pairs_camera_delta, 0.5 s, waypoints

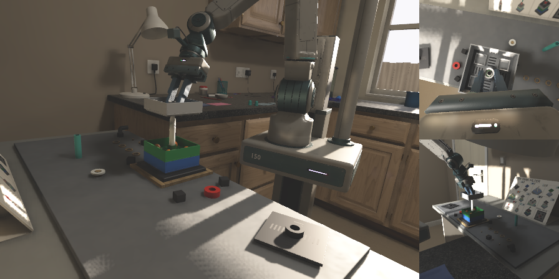R -92 -101 694, -31 93 -19, -86 -19 48, 23. Camera 295, 7 -96 -26

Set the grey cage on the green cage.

position x=-3 y=+41 z=+10 grip=-8
